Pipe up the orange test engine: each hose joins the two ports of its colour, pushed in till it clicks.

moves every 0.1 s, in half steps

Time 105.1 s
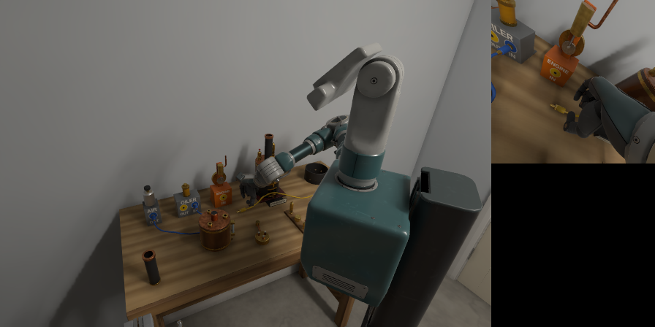C530 R500669464487599494457500590015t517526606i517568607m507543574r490540566l479539560e588599482

R491548491500494500500
R490540493
R495532494502498501500
R498524496
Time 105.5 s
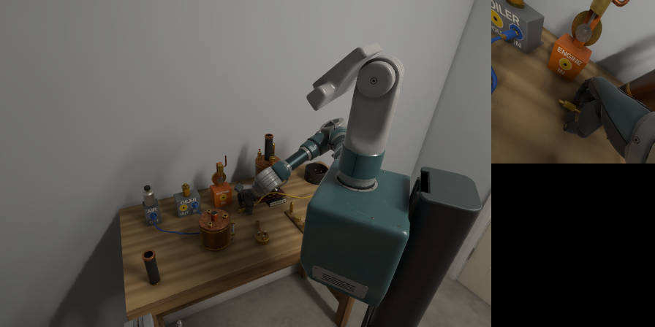C530 R498678463487599494454500589015t517526606i517568607m507543574r490540566l479539560e584602482

R500514497500500500500
R500508497
Rt500500501
Ri500501501
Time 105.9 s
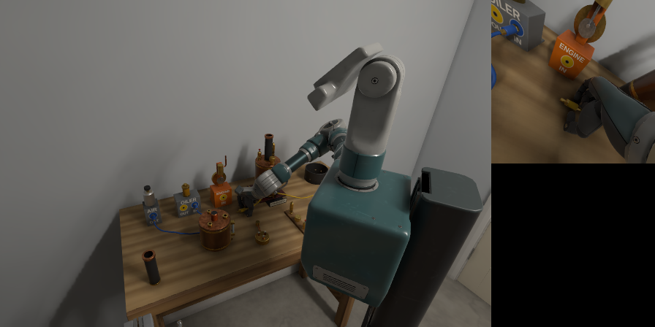C530 R498679463487599494454500589014t517526606i517568607m507543574r490540566l479539560e584603482

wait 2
R501502498t500504501i500496501
R501498498
Rt500504500i500495500
Ri501495500
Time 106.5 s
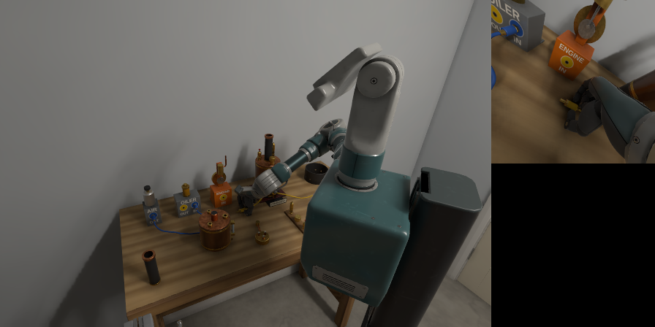C530 R498679463487599494454500589009t517530606i518564608m507543574r490540566l479539560e584603482

Rt501502500i501495500
Rt500502500i500495500
Rt500503500i500495500
Rt500503500i501495500
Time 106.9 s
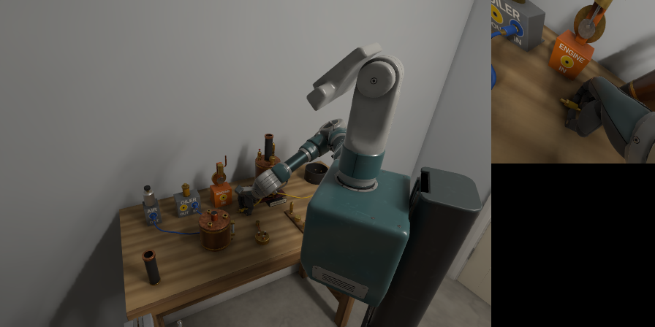C530 R498679463487599494454500589004t517532606i518559608m507543574r490540566l479539560e584603482

Rt501504498i501495498
Rt502516491i503485490m500500498r500500498l500500498
R500494497t503526482i505477481m500500497r500500497
R499482494t504527481i506476479m500500497l501500497
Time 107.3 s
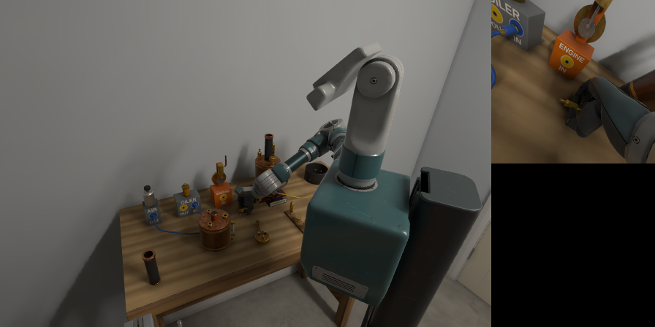C530 R498679463487599494454500589000t517535605i519556607m507543572r490540564l478539558e584603482

R499458492500502500500t505528481i506474479m500500497r500500497
R498436486500506500500t505527482i506474480m500500497r500500497l501501498
R496416478502510501500m500500497l501501498e495474504
R495402472503510500500i507473479m500500497r500500497l500500498e487470505
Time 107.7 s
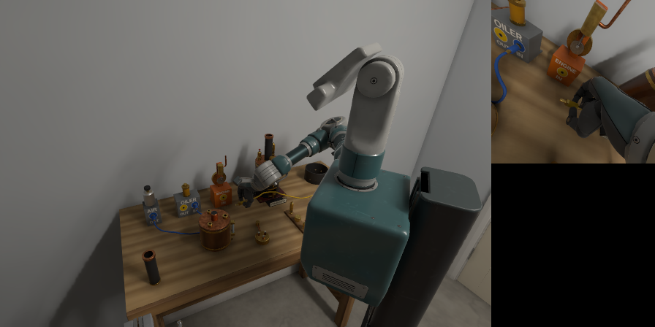C530 R498667461487599494458500591000t517536605i519557607m507544568r490540561l479540555e584599483

R495394469503512500500m500500497l500500498e479470505
R494392467500512500500e472466505
R494392467500512500500i507473478m500500497r500501498l500501498e467460501
R493392468500512500500
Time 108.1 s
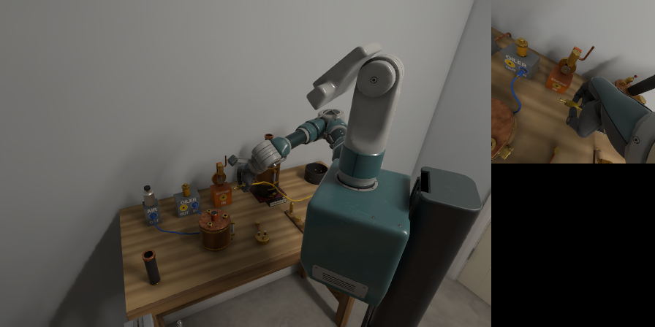C530 R496644455486599497466499594000t517536605i519557607m507544565r490540558l478540553e577592483

R493392468501512498500
R493392468501512498500m500501499r500501499l500501499
R493392468500512500500e461428489
R494392467500512500500e469404481
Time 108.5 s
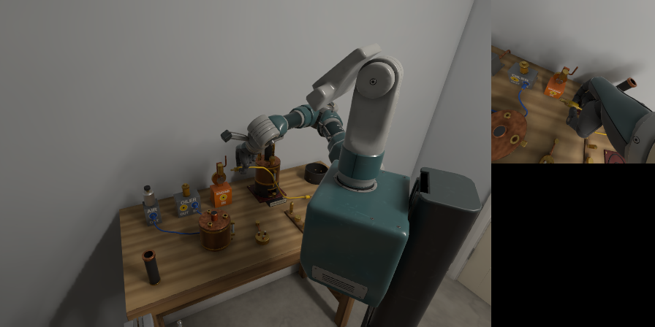C530 R495620449486599498475498597000t517536605i519557607m507544563r490541557l478542552e567580482

R494392467500514500500r500501499e478394472
R493398465501514498500e482394463
R479422463501514498500e474400457
R462452456500514500500e459412451
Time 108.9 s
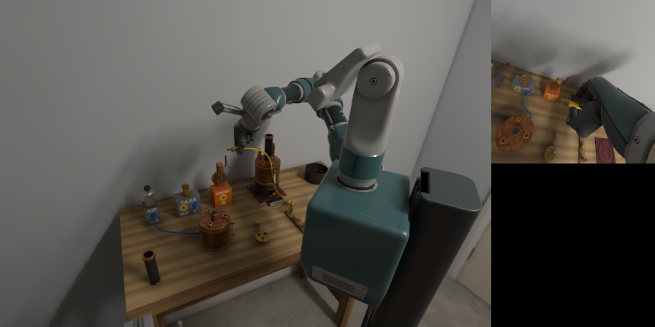C530 R493600442486599501486497599000t517536605i519557607m507545563r490542556l478542551e561557474

R441492448500516500500e437418440
R427524444503518500500e418424425
R420538441503520500500e405444420
R418542442502520501500e398478430
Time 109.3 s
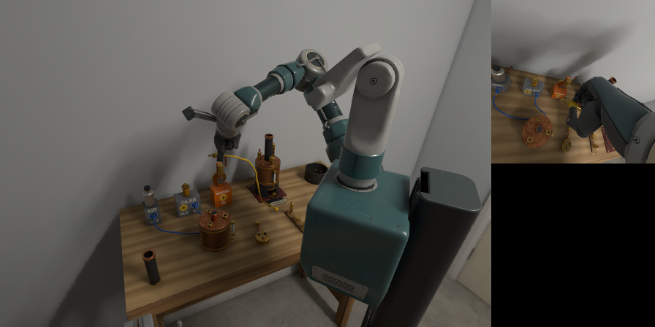C530 R478602431486599504499496600000t517536605i519557607m507545563r490542556l478542551e544541458

R418546454500516500500e399508445
R416548470500514500500e409524455
R416550494e425534467
R415550516502504501500
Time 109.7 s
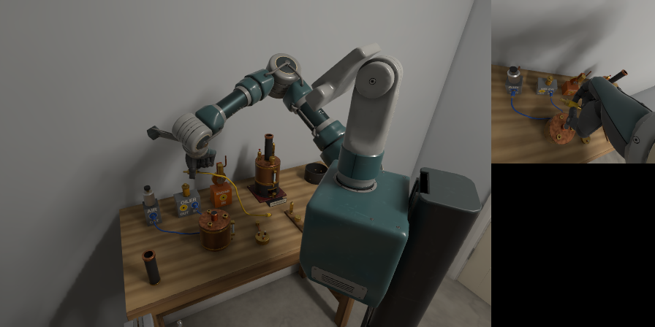C530 R459613425487599506510495599000t517536605i519557607m507545563r490542556l478542551e524544448

R415550530
R413552536e449560496
R412552538502498501500
R416552536
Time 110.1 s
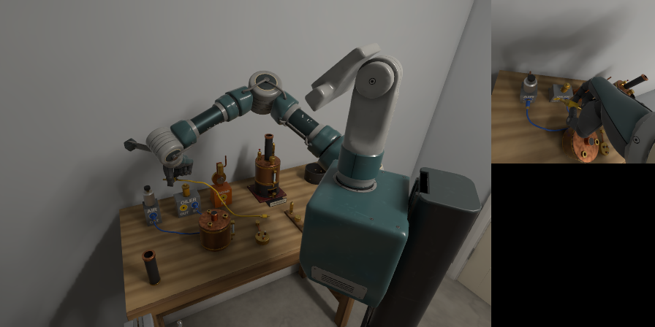C530 R440624433487599506511495599000t517536605i519557607m507545563r490542556l478542551e512556445

R429554531502504501500
R448556525502512501500
R481558513502524501500
R512560504502538501500
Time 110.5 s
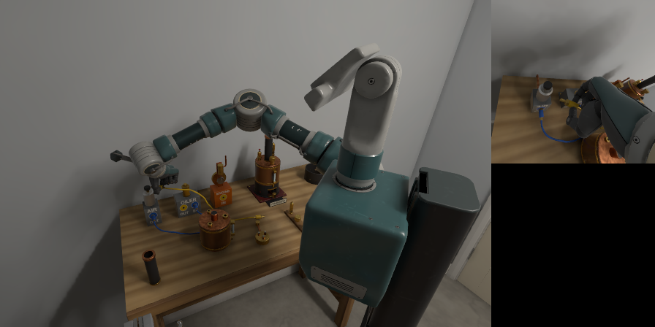C530 R429636438488599508520494598000t517536605i519557607m507545563r490542556l478542551e503567440

R532562496502546501500
R539562491503550500500
R540564492501552498500
R539564493501552498500
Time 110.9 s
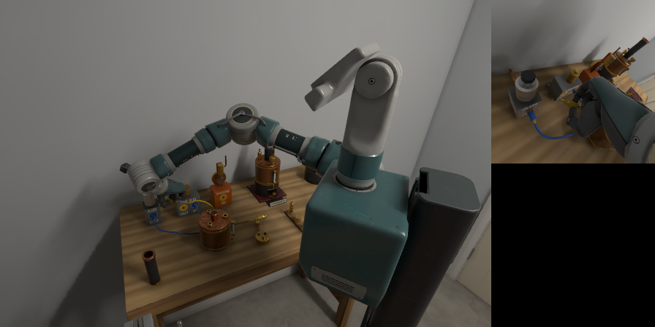C530 R436650438491599513554494584000t517536605i519557607m507545563r490542556l478542551e499577437

R537562499501550498500
R534558507501550498500
R531556515501548498500
R526550519501546498500
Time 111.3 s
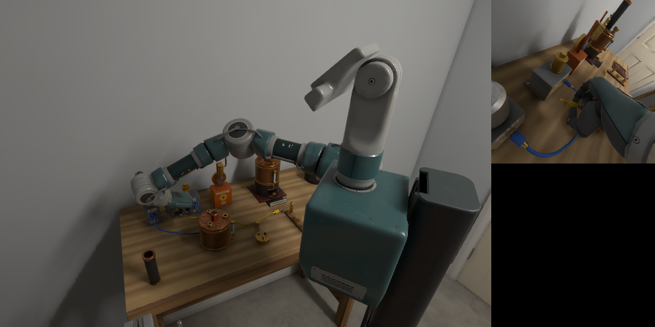C530 R443663439497599516581493559000t517536605i519557607m507545563r490542556l478542551e497589437

R518538516500534500500
R513524509500522500500
R508510503500510500500
hold
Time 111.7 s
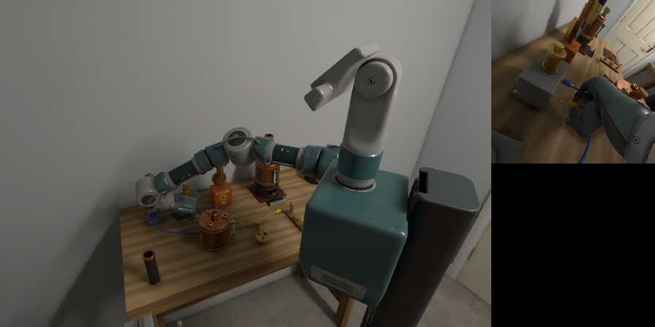C530 R446669442500599516590493543000t517536605i519557607m507545563r490542556l478542551e497594437

R501498498500500500500
hold
R501498498500502500500
R499498502498506499500
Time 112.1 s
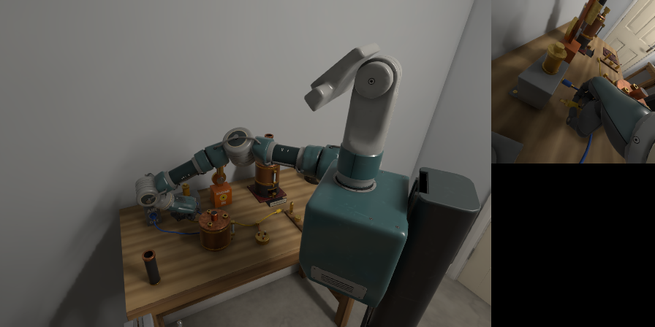C530 R446669443501599516590493542000t517536605i519557607m507545563r490542556l478542551e497595437

R497498508498512499500
R496500512498514499500
R496500512497514500500t506526482i507473477r499501500
R495498511497510500500
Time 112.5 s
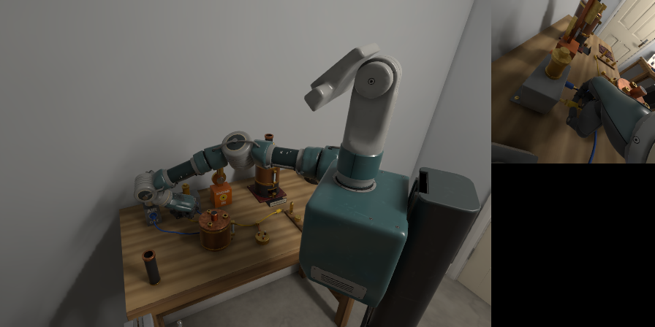C530 R445669445503599514594493533000t517536605i519557607m507545563r490542556l478542551e496597435

R496498509500504500500
R498498506
R499498504e496518495
R498494503e501514496
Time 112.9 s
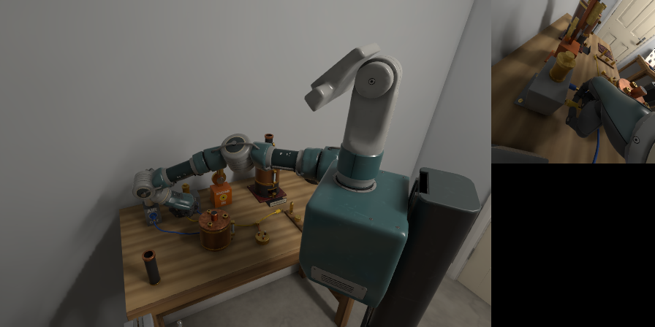C530 R444669447503599513595493532000t518536605i519557607m507545563r489543556l478542551e496599434

R497492505e496510492
R493488503e494510488
R492488504e498510489
R498496503e497510493
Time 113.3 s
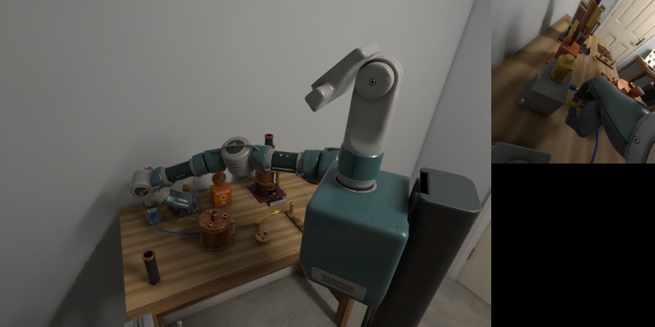C530 R443667447503599513595493532000t519536605i518557607m507545563r489543556l478542551e496601433

R503502507e503508500
R503504510e500512500
R503502510e500510500
hold
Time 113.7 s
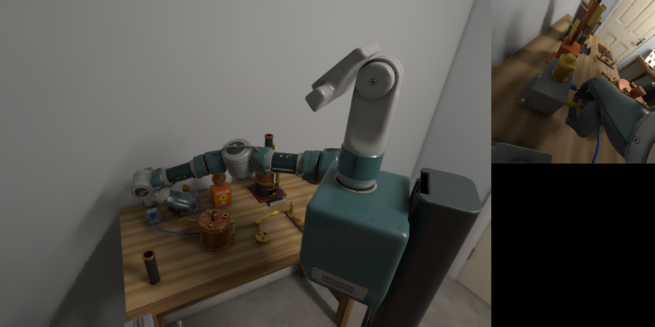C530 R443668447503599513595493532000t518536605i519557607m507545563r489543556l478542551e496602434

R501500508
hold
hold
R500498510
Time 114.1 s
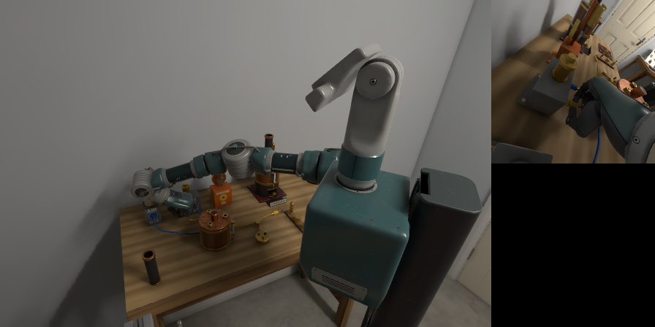C530 R443668447503599513594493532000t518536605i519557607m507545563r489543556l478542551e496603434

R497496515
R494496518e496512488
R496496519e500510493
R500498514t505526480i507472478e502506501
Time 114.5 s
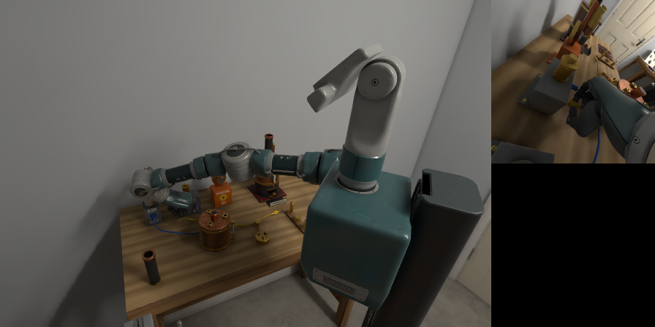C530 R442668447503599513594493532000t517537605i518558607m507545563r489543556l478542551e496604432

R501498508
R503498507
hold
Rt505525482
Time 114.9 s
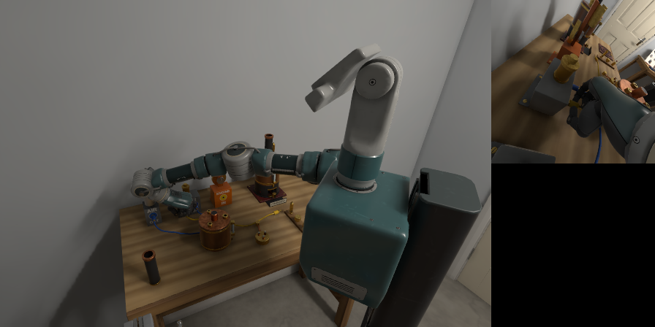C530 R442668448503599513595493532000t517538604i518559608m507545563r489543556l478542551e496604434

hold
R501496506
R499498512
R498500516
R494500518
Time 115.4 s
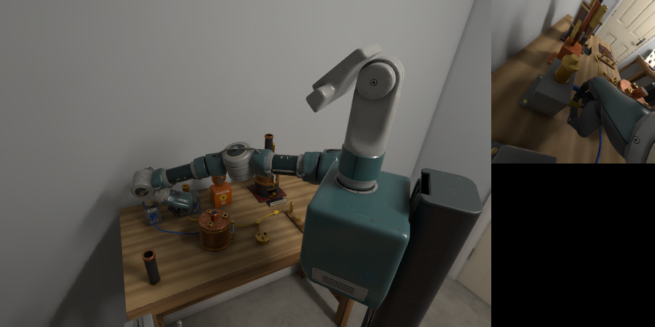C530 R442668448503599513595493532000t516538604i518559608m507545563r489543556l478542551e496605433

R494496518
R493494517
R494492515
R500494507
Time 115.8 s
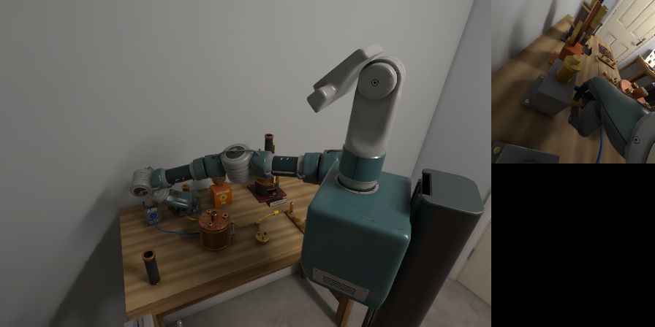C530 R442668449503599513595493532000t515539604i518560608m507545563r489543556l478542551e495605431

R503496502
R504496501
hold
hold
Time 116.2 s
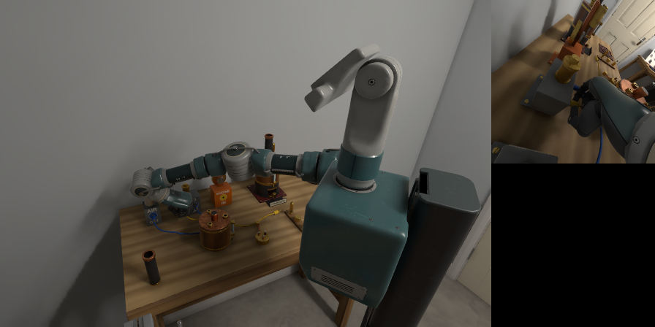C530 R442668448503599513595493532000t516539604i518560608m507545563r489543556l478542551e496605433

Rt505519488i506476484
Rt502507496i502490496
Rt500499500i500500501
Ri500501500
Rt501499499i500502499
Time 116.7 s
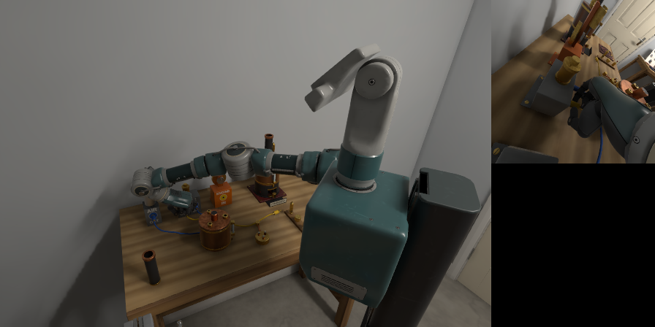C530 R442668449503599513595493532002t515537605i518562610m507545563r489543556l478542551e496604433

hold
R502496497500498500500
R508496489502496501500
R512496479503494502500
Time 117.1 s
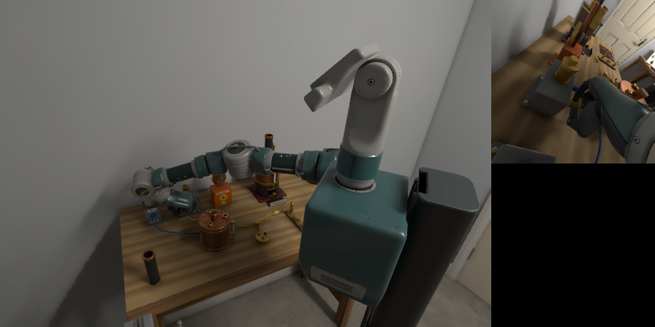C530 R443668448502599514594493533003t516536604i518563609m507545563r489543556l478542551e497604435

R513496478503492502500
R512498479503494500500
R509500487503496500500t500499501m500499502r500499502l500499501
Rm500499503
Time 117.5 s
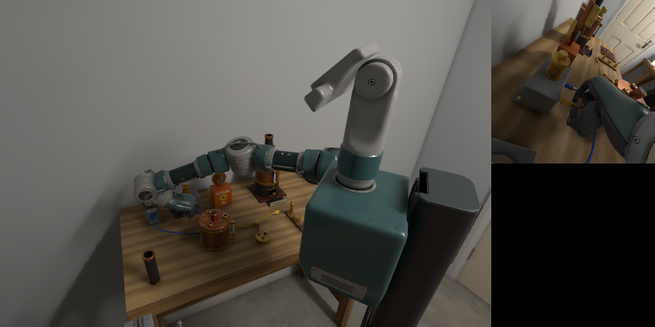C530 R445668445501599517593493537003t516536604i518562609m507544564r490542557l478541552e498603438

Rt501498502i500499500m500500506r500500503l500500503
Ri500499499m500500506r500499504l501499504
Rt501501501i500496499m499500508r500498508l501498507
R500498497t501504501i501494500
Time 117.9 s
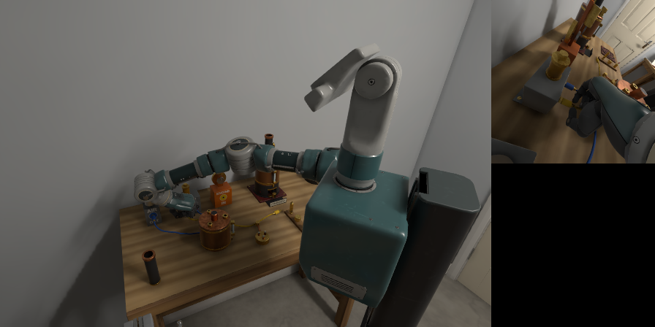C530 R445668445501599516593493537002t517535606i518560608m506543572r490540564l478539558e498602438

R498496499
Ri501495500
R497498500t500497500i500499499
R498498503t502509493i502488492m500500499r500500498l501500499
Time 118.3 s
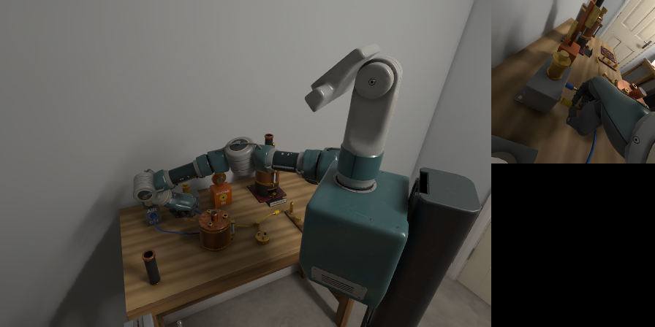C530 R444668445501599516593493537000t517537606i519557609m506543574r490540566l478539560e498602438

R496498509t503520486i504479484m500500497r500500497l501500497
R491498520t505527479i507473477
R485498531m500500497r500500497l501500497
R483496542t505526479i507472475m500500497r500500497
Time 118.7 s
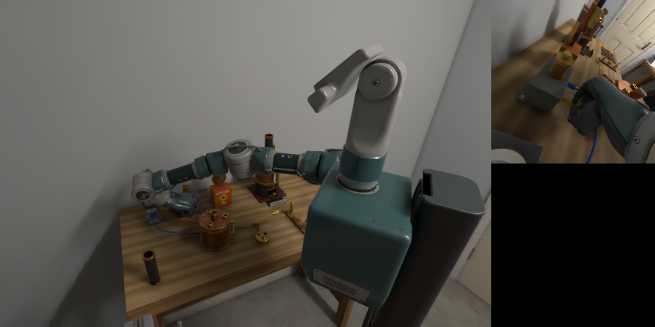C530 R443668446502599515592492538000t516542604i518558609m506544570r490540562l479539556e497603435

R483494544i508470474m500500497l501501498
R484496543i508468473m500500497r500500497l500501498
R486500544t506523480m500500497l500500498
R488500545m500500497r500501497l500500498
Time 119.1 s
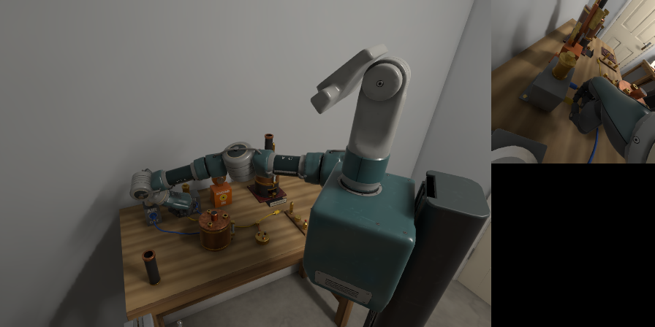C530 R442667446502599515592492538000t518554597i518560610m506544566r490540559l479540554e496604432

R489498546
Rt502503502i509467472m500501498r500501498l500501498
Rt500500507i508469473m500501498r500501498
R493506507498500499500t500500505l500501499 B500500500
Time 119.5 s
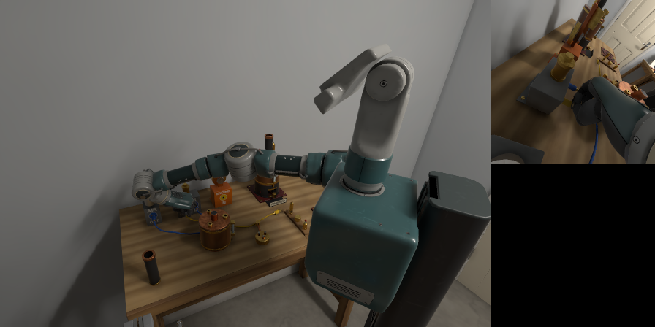C530 R443668446502599515592492537000t522563592i518555609m506545564r490541557l478541552e496605433

Rt500502502i508469472r500501499l500501499
Rt500503501i508470473r500502499
Rt500503502i507472476l500501500
hold
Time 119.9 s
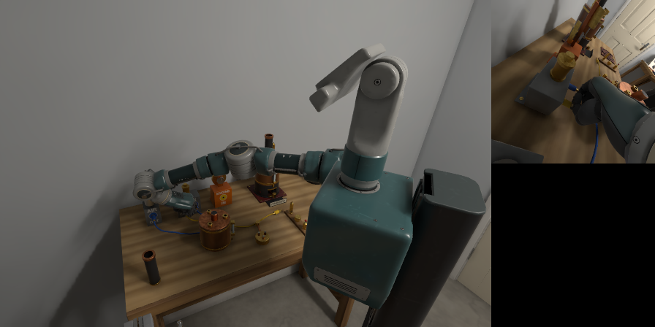C530 R444668446503599514592492537000t522563591i519553607m506545563r490543556l478542551e497604435

R490502510
R493502507
hold
R493500503i507472475
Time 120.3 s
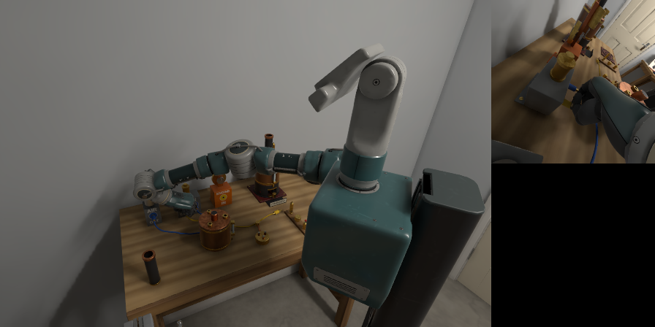C530 R444668446503599514592492537000t523563591i519552607m506545563r490543556l478542551e497604436

R496500502
hold
R497500500
R498498499
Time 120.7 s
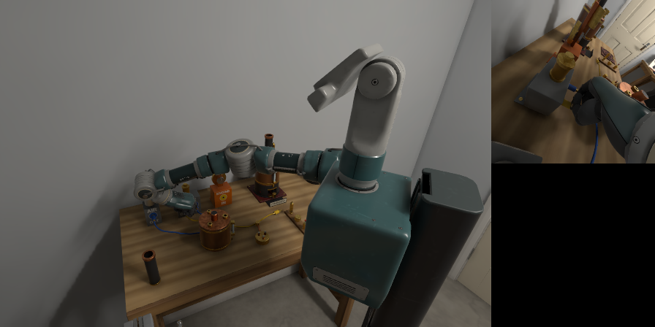C530 R445668446503599514592492538000t523562591i519551607m506545563r490543556l478542551e498604436

R500498497i507473476
R500498497
R496496495503500502500
R492494494507500505500
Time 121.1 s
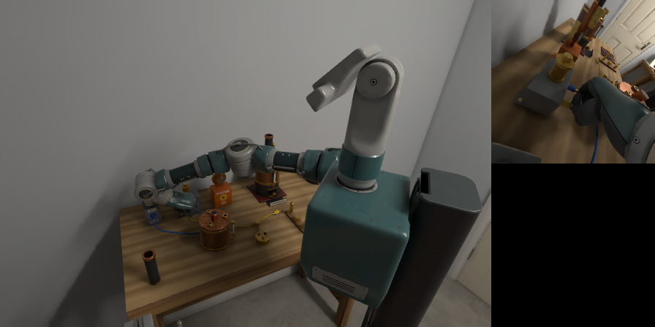C530 R445668447502599515593492537000t523561591i519551607m506545563r490543556l478542551e498603437

R491494491
Ri507473475
Ri507473474
R494496491
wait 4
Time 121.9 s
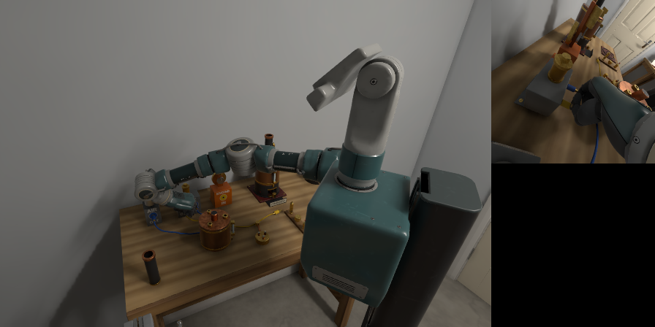C530 R445668446501599517593493537000t523562591i519551608m506545563r490543556l478542551e498603437

hold
hold
hold
R494496491
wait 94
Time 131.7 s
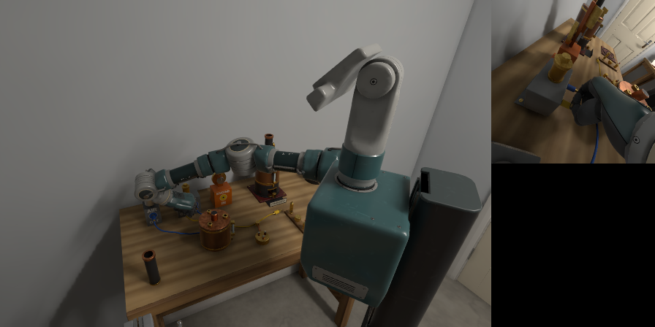C530 R445668446501599517593493537000t523562591i519551608m506545563r490543556l478542551e498603437

hold
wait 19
R497496490t500503502i507474475
R501496491t498495507i504483485m500500502r500499502l500499501e496490499
Rt495479514i500503497m500499507r500497505l501498505e497490498
